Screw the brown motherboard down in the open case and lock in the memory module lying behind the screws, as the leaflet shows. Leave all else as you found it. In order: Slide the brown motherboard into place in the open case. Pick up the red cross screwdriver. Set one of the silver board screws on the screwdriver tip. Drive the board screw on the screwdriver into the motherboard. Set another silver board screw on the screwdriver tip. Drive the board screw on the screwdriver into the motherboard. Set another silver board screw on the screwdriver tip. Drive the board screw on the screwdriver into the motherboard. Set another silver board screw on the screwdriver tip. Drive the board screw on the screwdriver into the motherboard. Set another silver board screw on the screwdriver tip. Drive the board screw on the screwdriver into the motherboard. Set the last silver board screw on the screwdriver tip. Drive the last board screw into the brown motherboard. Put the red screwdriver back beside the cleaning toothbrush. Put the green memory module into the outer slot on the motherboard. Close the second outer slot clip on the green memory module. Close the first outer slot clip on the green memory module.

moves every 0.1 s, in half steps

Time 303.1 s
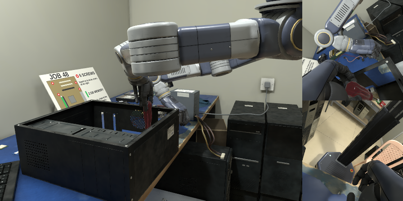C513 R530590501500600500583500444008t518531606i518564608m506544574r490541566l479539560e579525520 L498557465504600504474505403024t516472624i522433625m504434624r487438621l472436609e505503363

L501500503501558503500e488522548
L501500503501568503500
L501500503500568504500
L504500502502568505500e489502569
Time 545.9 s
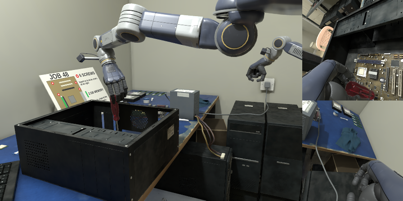C513 R642555574500600500445500584008t518531606i518563608m507543574r490540566l478539560e706536501 L463555485510599514466490593022t514470624i520431625m503435625r487438621l472435609e490486442

L501502498
L501506498
L503506499
L503504499
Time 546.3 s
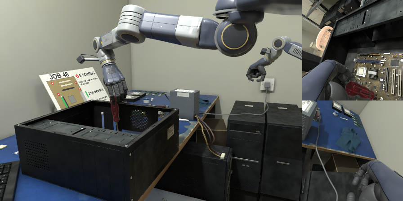C513 R642555575500600500445500584008t518531606i518563608m507543574r490540566l478539560e706536501 L463556486510599514466491593022t514470624i520431625m503435625r487438621l472435609e490486442

L504502497
L502502496
hold
hold
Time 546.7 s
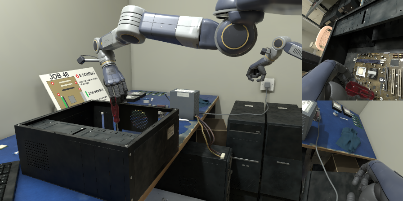C513 R642555575500600500445500584008t518531606i518563608m507543574r490540566l478539560e706536501 L463557485510599514466491593022t514470624i520431625m503435625r487438621l472435609e490487442

hold
L503500499503536504500
L503502499504574509500e501468489
L504502497503584511500
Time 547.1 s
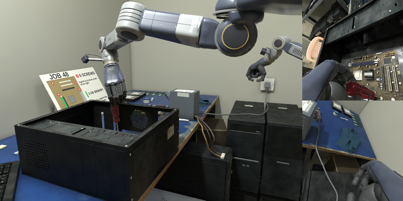C513 R642555575500600500445500584008t518531606i518563608m507543574r490540566l478539560e706536501 L463557485511599512493488599022t514470624i520431625m503435625r487438621l472435609e490483440

L505502498503584511500e493490462
L504502497505584512500e486508450
L501502498505584512500t507464484e486514445
L501502498505584512500e488514440
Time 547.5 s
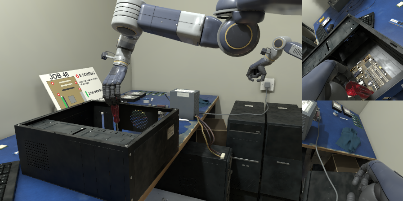C513 R642555575500600500445500584008t518531606i518563608m507543574r490540566l478539560e706536501 L464557485509599509555487582022t514470624i520431625m503435625r487438621l472435609e487482429

L502502496506584510500
L502502496505584512500
L502502496505584512500
L502502496503584511500e506490424
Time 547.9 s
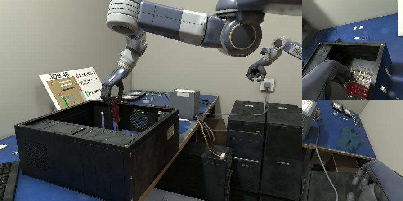C513 R642555575500600500445500584008t518531606i518563608m507543574r490540566l478539560e706536502 L464557485506600508595492531022t515470624i520431625m503435625r487438621l472435609e487481414

L502502496505584512500
L500502496506584510500e516494418
L500502496506584510500
L500502496505584512500e521504430
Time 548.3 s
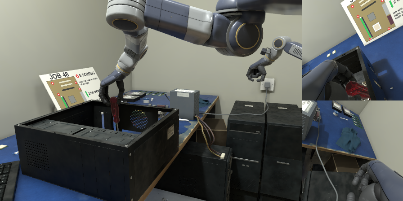C513 R642555574500600500445500584008t518531606i518563608m507543574r490540566l478539560e706536502 L464557485503600508594499467022t515470624i520431625m503435625r487438621l472435609e490480397

L500502496506582510500
L498502495505570507500
L497502496503556506500e511496479
L496502498503550506500
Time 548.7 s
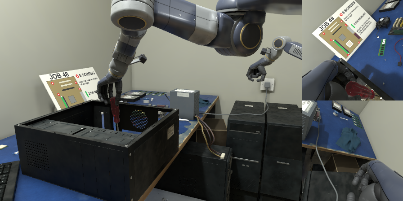C513 R642555574500600500445500584008t518531606i518563608m507543574r490540566l478539560e706536502 L464557484501600509563507423022t515471624i520431625m503435625r487438621l472435609e494479387

L496502498503548506500
L497502496504548505500e501586467
L497502496504548505500e500612473
L497502496503552506500e504626493
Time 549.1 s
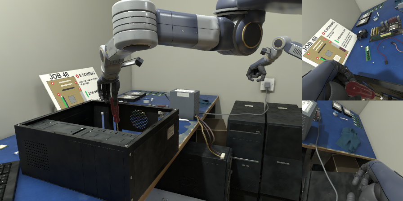C513 R642555575500600500445500584008t518531606i518563608m507543574r490540566l478539560e706536501 L464557485500599512530511405022t515471624i520431625m503435625r487438621l472435609e495495381

L499500497503566508500e502618514
L499502497504576509500
L500502500504582509500
L500502500503584511500e473514569
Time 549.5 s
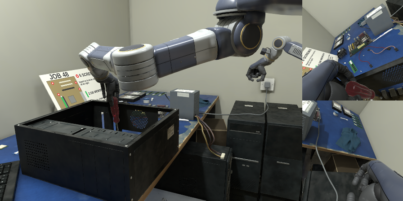C513 R642555574500600500445500584008t518531606i518563608m507543574r490540566l478539560e706536502 L463557484501599515475514404022t515471624i520431625m503435625r487438621l472435609e494514387

L500502500505586512500
L498502499505586512500
L500502500503586511500t504464484e472474598
L501500503502576510500e477460592
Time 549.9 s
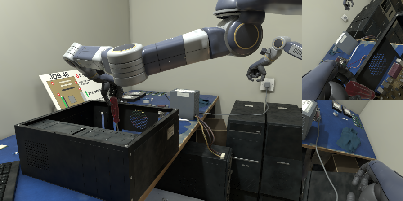C513 R642555574500600500445500584008t518531606i518563608m507543574r490540566l478539560e706536502 L463557485503598518421514440022t515471624i520431625m503435625r487438621l472435609e488512405

L499500502501544507500
L501500498
hold
L502500496498500499500
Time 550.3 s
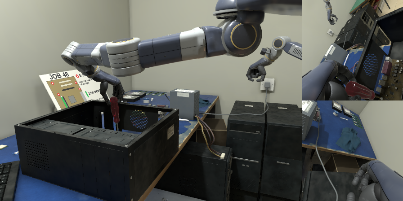C513 R642555575500600500445500584008t518531606i518563608m507543574r490540566l478539560e706536502 L463557485504598518410512457022t514470624i520431625m503435625r487438621l472435609e486509412

hold
L500500500
hold
hold
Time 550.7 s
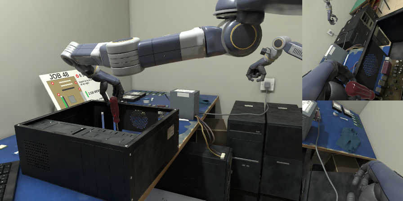C513 R642555575500600500445500584008t518531606i518563608m507543574r490540566l478539560e706536502 L463557485505598518410512457022t514470624i520431625m503435625r487438621l472435609e486509412

L497498496
L494496495
hold
L499494497
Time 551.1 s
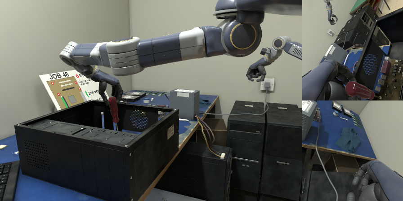C513 R642555575500600500445500584008t518531606i518563608m507543574r490540566l478539560e706536502 L462557484505598518410512457022t514471624i520431625m503435625r487438621l472435609e486508413

L502490496501500503500
L502486496499492502500
L505482496496454495500e509504444
L508480497495414488500e520512400
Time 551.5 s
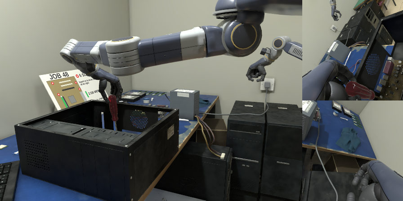C513 R642555575500600500445500584008t518531606i518563608m507543574r490540566l478539560e706536501 L462555484503599516418512444022t514470624i520431625m503435625r487438621l472435609e487508407

L507486495496396487500e529508389
L507494495496392487500e537502395
L506496497498400487500e532484417
L506496501498412487500e522450441
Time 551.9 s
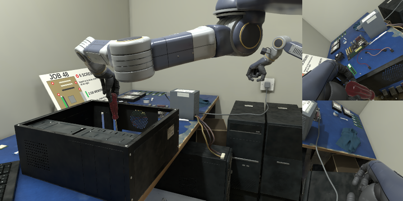C513 R642555574500600500445500584008t518531606i518563608m507543574r490540566l478539560e706536501 L463553483500599514483513402022t514470624i520431625m503435625r487438621l472435609e493508385

L504498502497422489500
L503498499497432492500e507422481
L504498497499440493500
L504498497498444495500e501404521
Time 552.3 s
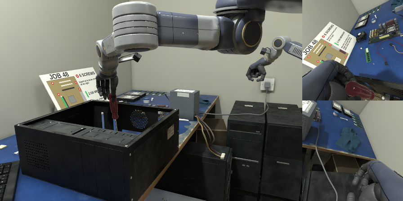C513 R642555575500600500445500584008t518531606i518563608m507543574r490540566l478539560e705535501 L463553484500599511536510407022t514470624i520431625m503435625r487438621l472435609e495491380

L505500498497446492500
L506496501497446492500e497450528
L504496502497446492500e489498521
L502498501499446493500e484532519
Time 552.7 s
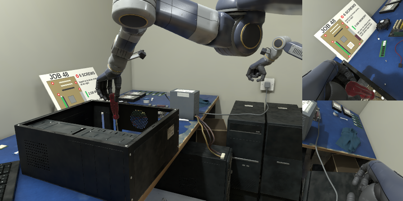C513 R642555575500600500445500584008t518531606i518563608m507543574r490540566l478539560e706536502 L464553484502600509570505429022t514470624i520431625m503435625r487438621l472435609e495480386

L501500498497434492500e479532532
L501498498494416490500
L502496501495404488500
L500496504495396488500e473492603
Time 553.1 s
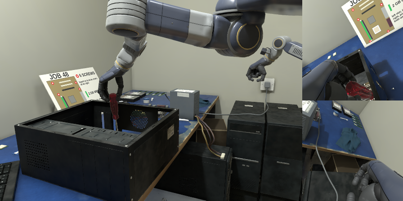C513 R642555574500600500445500584008t518531606i518563608m507543574r490540566l478539560e706536502 L464553484504600508598498482022t514470624i520431625m503435625r487438621l472435609e489484397

L501498503492392485500
L502498501492392485500e487500611
L503500499492392485500e496502604
L501498498492392485500
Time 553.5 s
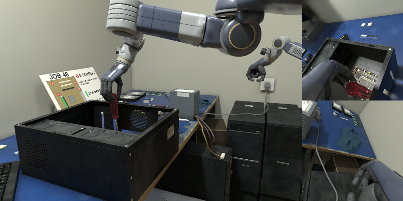C513 R642555575500600500445500584008t518531606i518563608m507543574r490540566l478539560e706536501 L463553485508599508579489560022t514470624i520431625m503435625r487438621l472435609e486484420

L504498497492392485500e508506585
L504500497492392485500e516482585
L500496500494392486500e519484575
L500496500496392487500e514506559
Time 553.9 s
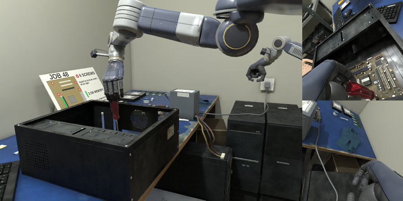C513 R642555575500600500445500584008t518531606i518563608m507543574r490540566l478539560e706536501 L464553485511599511507488599022t514470624i520431625m503435625r487438621l472435609e489483437

L500500500497410489500e509518543
L500508500498452495500
L501512498
L502510496
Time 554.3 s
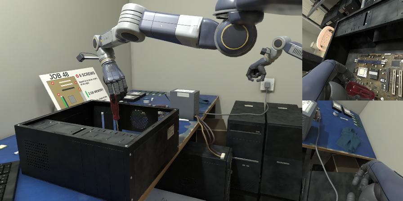C513 R642555574500600500445500584008t518531606i518563608m507543574r490540566l478539560e706536501 L463555485510599513465491593022t514470624i520431625m503435625r487438621l472435609e490486442

L501506498
L503502499
hold
hold
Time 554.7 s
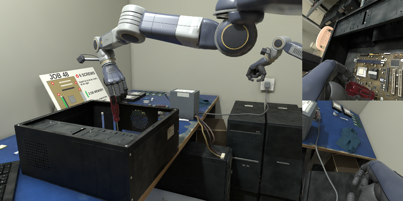C513 R642555575500600500445500584008t518531606i518563608m507543574r490540566l478539560e706536501 L464556486510599513466491594022t514470624i520431625m503435625r487438621l472435609e490486442

L501500498
hold
L500502500
L500502500
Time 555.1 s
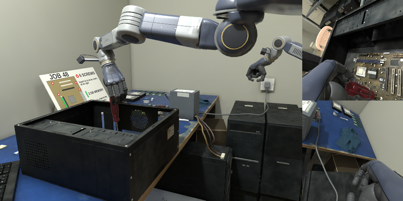C513 R642555575500600500445500584008t518531606i518563608m507543574r490540566l478539560e706536501 L463556486510599514466491593022t514470624i520431625m503435625r487438621l472435609e490487442

L503502499
L504502497
hold
L501502498
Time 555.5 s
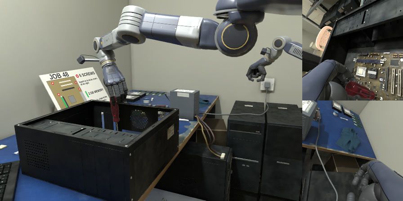C513 R642555574500600500445500584008t518531606i518563608m507543574r490540566l478539560e706536501 L463556486510599514466491594022t514470624i520431625m503435625r487438621l472435609e490487442

hold
hold
L503498499
L502494496
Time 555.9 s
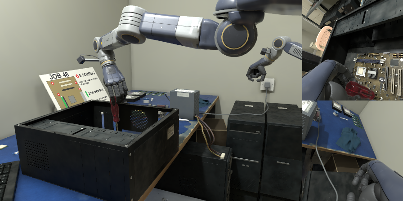C513 R642555575500600500445500584008t518531606i518563608m507543574r490540566l478539560e706536501 L463556486510599514466491594022t514470624i520431625m503435625r487438621l472435609e490487442

L502494496
L504496497
hold
hold
hold
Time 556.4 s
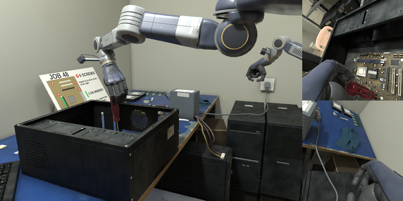C513 R642555575500600500445500584008t518531606i518563608m507543574r490540566l478539560e706536501 L464556486510599514466491594022t514470624i520431625m503435625r487438621l472435609e490487442

hold
L501500498
L501502498
L501502498
L501502498
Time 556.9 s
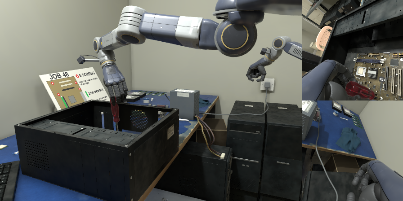C513 R642555575500600500445500584008t518531606i518563608m507543574r490540566l478539560e706536501 L463557486510599514466491594022t514470624i520431625m503435625r487438621l472435609e490487442

hold
L504500497
hold
hold
